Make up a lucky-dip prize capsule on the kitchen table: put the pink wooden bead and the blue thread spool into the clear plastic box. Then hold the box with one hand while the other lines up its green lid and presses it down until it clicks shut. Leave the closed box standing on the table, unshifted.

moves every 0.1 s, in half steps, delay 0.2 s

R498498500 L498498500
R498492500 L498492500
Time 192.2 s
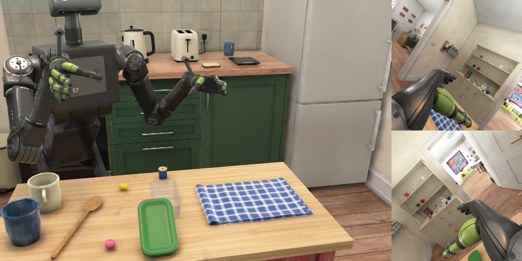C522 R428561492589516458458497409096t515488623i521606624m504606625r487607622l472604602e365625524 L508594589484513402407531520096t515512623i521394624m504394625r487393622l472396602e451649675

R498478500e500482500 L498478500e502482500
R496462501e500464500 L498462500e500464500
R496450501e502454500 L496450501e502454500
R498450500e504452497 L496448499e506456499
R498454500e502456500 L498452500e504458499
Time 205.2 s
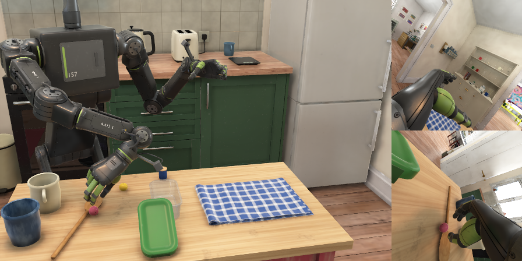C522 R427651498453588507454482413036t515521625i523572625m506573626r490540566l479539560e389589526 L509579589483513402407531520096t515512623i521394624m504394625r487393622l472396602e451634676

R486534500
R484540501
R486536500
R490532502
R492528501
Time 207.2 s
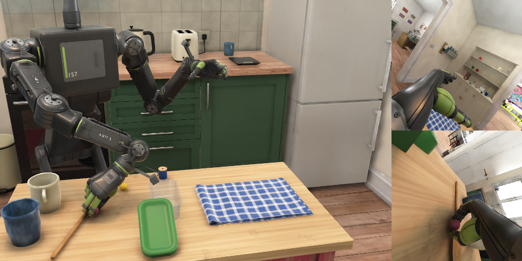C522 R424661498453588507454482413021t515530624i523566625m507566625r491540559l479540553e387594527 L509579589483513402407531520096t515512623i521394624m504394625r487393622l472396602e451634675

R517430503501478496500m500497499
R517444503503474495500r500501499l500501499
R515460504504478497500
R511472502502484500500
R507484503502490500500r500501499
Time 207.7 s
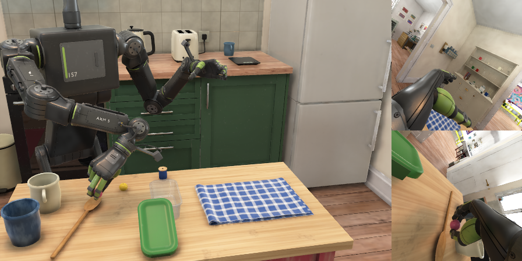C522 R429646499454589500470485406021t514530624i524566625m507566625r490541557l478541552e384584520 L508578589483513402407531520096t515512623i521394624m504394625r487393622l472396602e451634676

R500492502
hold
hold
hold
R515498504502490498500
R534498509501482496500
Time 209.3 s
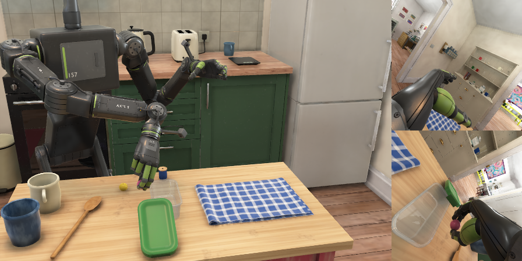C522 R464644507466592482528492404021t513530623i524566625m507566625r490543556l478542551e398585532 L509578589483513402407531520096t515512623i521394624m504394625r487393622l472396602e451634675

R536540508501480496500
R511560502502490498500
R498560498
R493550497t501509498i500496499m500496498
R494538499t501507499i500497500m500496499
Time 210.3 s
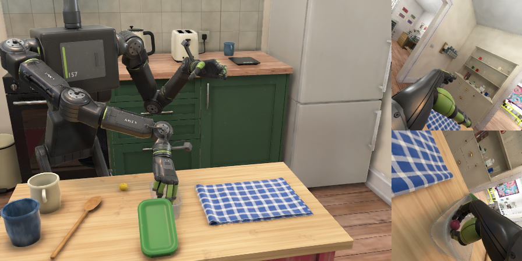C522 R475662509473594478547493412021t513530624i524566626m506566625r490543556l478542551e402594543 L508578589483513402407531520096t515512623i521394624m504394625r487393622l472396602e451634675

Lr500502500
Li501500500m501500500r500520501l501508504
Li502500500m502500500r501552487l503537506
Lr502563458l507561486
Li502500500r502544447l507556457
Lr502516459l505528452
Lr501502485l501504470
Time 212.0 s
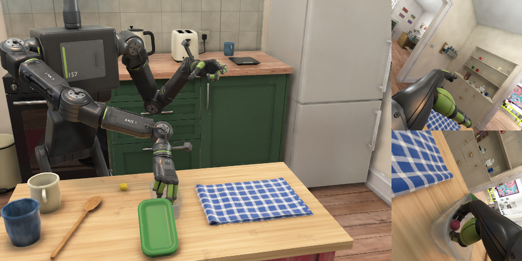C522 R475662509473594478547493412033t513523624i524572625m506572625r490542557l478541552e402594543 L509579589483513402407531520096t515512623i524395624m506394625r490460566l479461560e451634675

R500474502l500500502
R504448501500498500500t500493500i500505500m500506500r500500502
R506424497500492500500t500481500i500516500m500518500r500500502l500500502
R503416491500484500500t500471500i500526500m500526501r500500502
R499436480500474500500t501475500i500526499m500528500r500500502l500500502
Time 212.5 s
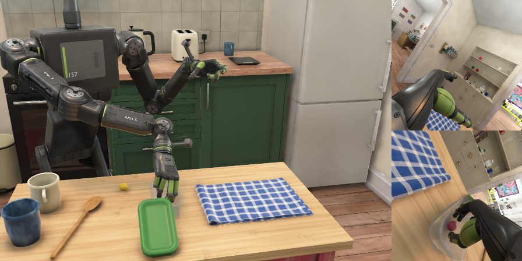C522 R476655509473594478548493413042t515519624i524577625m506575625r490540564l478540557e400590538 L509579589483513402407531520096t515512623i524395624m506394625r490460566l479461560e451634675

R495462470500466502500t501484499
R494478464502462502500t500492498l501500501
R494482464502462502500l501499501
R492484465502462500500
R492484465502462500500e462484464
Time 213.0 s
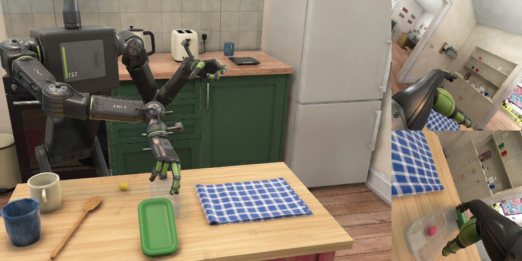C522 R476642502479594472571494430096t515489623i524605624m506606625r490540566l478540559e390585526 L508578589483513402407531520096t515512623i524395624m506394625r490460566l479461560e451634675

R492488465502462502500e465484469
R492490465500460502500e469490475
R492494465500460500500e468490477
R492494463502462500500e473494482
R492498463502462502500e478498487
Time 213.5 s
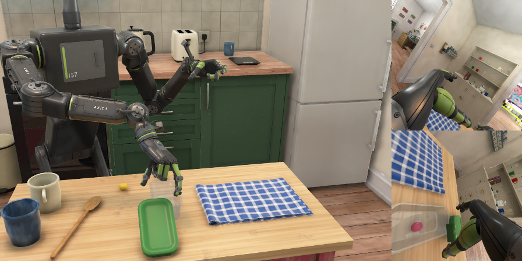C522 R475639492489593466592496460096t515488623i524606624m506606625r490540566l479539559e381582517 L509578589483513402407531520096t515512623i524395624m506394625r490460566l479461560e451634676

R492500463502462502500
R492502463502462502500
R494502463500462500500
R492504463500464500500
R493502467500466500500
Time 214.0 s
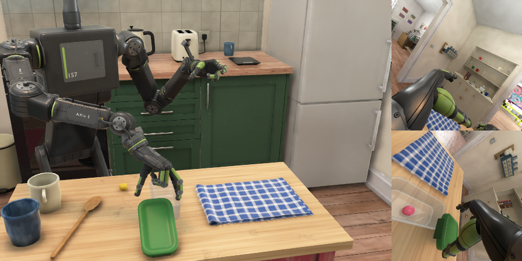C522 R474640481501594466600499498096t515488623i524606624m506606625r490540566l479539559e377582515 L509578589483513402407531520096t515512623i524395624m506394625r490460566l479461560e451634676

R494500475500472500500
R495500485500480500500
hold
R498500498498496500500
R498498500
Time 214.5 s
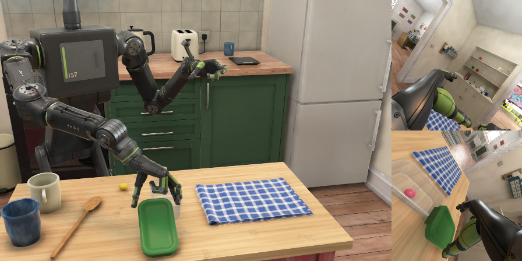C522 R474641475508594468598499519096t515488623i524606624m506606625r490540566l479539559e380584518 L509578589484513402407531520096t515512623i524395624m506394625r490460566l479461560e451634676

R496498503500500500500
hold
hold
hold
hold
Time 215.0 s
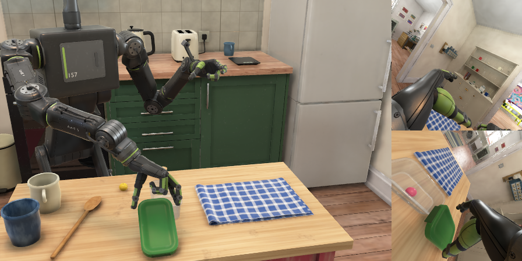C522 R474641475508594467598499520096t515488623i524606624m506606625r490540566l479539559e380584518 L509578589483513402407531520096t515512623i524395624m506394625r490460566l479461560e451634676

R498496500
hold
L496498499
L493500493502502498500
L490502486504504497500
L484506474508506497500
L478510463511508494500
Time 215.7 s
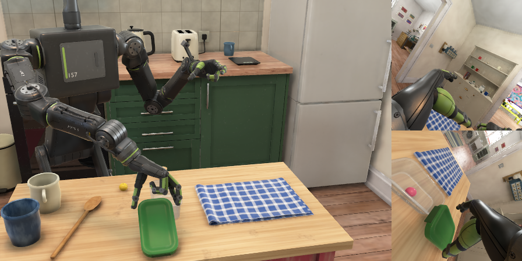C522 R474641475508594467598499520096t515488623i524606624m506606625r490540566l479539559e380584518 L508579588482515403408531522096t515512623i524395624m506394625r490460566l479461560e452634675

L470514454513510490500e517500481
L465518449516512487500e518500475
L458522442520514487500
L451524437522514484500
L447528436523516480500
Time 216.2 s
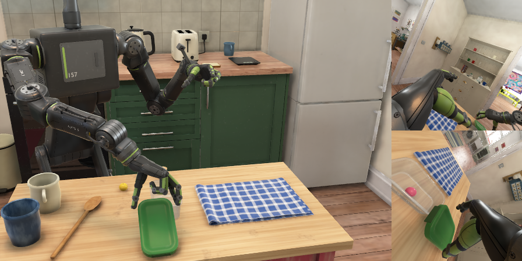C522 R474641475508594467598499520096t515488623i524606624m506606625r490540566l479539559e381584518 L500585575475530408413535535096t515512623i524395624m506394625r490460566l479461560e457634671

L441530437524518476500
L437534439528518473500
L436536444528518471500
L435540448529518467500
L434542454529518465500e539486467
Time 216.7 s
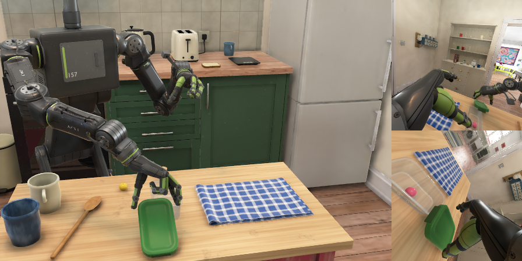C522 R474641475508594467598499520096t515488623i524606624m506606625r490540566l479539559e380584518 L483597557471559425432543560096t515512623i524395624m506394625r490460566l479461560e466632663

L437544462528516461500e540482471
L443546471528516459500e538478471
L448544478527516457500e538478471
L453546485525514457500e536476472
L460544492523512456500e534476474
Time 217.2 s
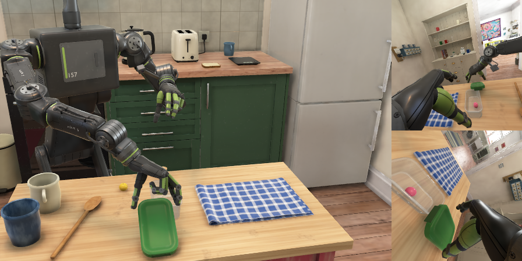C522 R474641475508594467598499520096t515488623i524606624m506606625r490540566l479539559e380584518 L468611549490585447460545580096t515512623i524395624m506394625r490460566l479461560e476627655

L467542499523510456500e533474476
L474538504521510456500e531472479
L481534509519510456500e530474483
L488532512516508459500e528476485
L494528513514508461500e526476486
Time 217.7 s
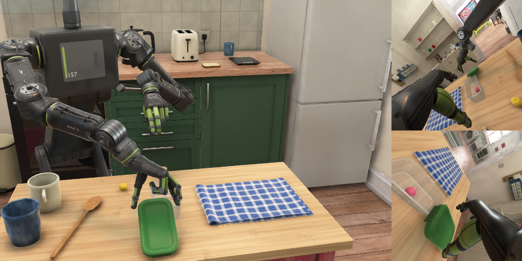C522 R474641475508594467598499520096t515488623i524606624m506606625r490540566l479539559e380584518 L463622550520591464483540590096t515512623i524395624m506394625r490460566l479461560e485620649

L496524515512506464500e522476488
L499518516511504468500e520476489
L503514516509504470500e517478491
L503512516508504474500e515482493
L504510513507502479500e513486494
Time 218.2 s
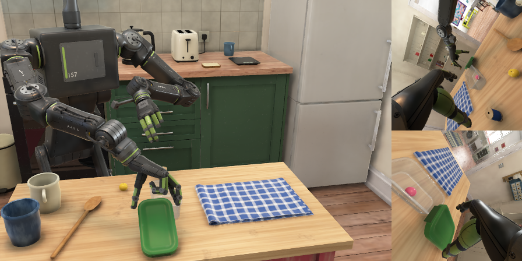C522 R474641475508594467598499520096t515488623i524606624m506606625r490540566l479539559e380584518 L464628554548583471500533595096t515512623i524395624m506394625r490460566l479461560e490614646

L504508512505502483500e510488496
L502504510504502485500e508490497
L499502508502502489500e506492497
hold
hold
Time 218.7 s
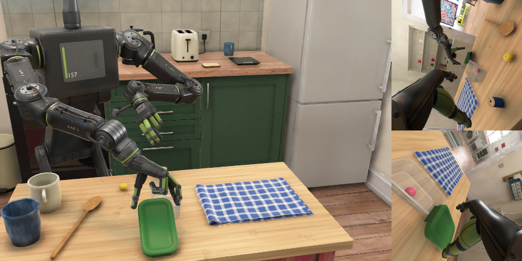C522 R474641475508594467598499520096t515488623i524606624m506606625r490540566l479539559e380584518 L466630557560576474506528596096t515512623i524395624m506394625r490460566l479461560e493611646

hold
hold
hold
L496496501
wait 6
L498520502t500494501i500509501m500507500
L498542502t500488501i500515501m500512500
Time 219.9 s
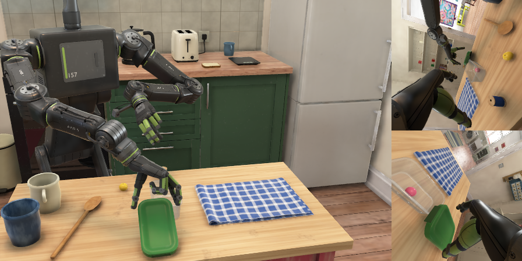C522 R474641475508594467598499520096t515488623i524606624m506606625r490540566l479539559e380584518 L466630557560576474506528596096t515512623i524395624m506394625r490460566l479461560e493611645

L498560502t500488501i500514501m500512500
L498568500t500487500i500511500m500512500
L498560500t500488500i500511500m500512500
L498542500t500487500i500511500m500512500
L496522501t500497500i500499500m500501500
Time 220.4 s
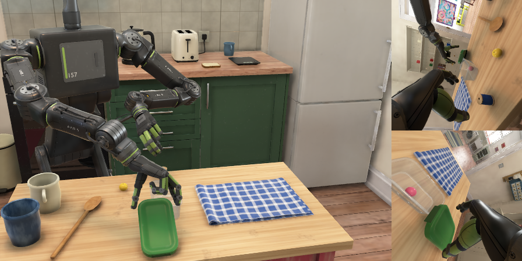C522 R474641475508594467598499520096t515488623i524606624m506606625r490540566l479539559e380584518 L466644557560576474506528596071t515497624i524412626m506409625r490460566l479461560e489615650

Lt500492500i500502500m500503500r500500499l500499498e503496495
Lt500497500i500502500m500504500r500500501l500500499
L500496502t500496500i500504500m500505500
Li500501500m500501500r500500501
Lt500492499i500504499m500503499r500500499l501500499
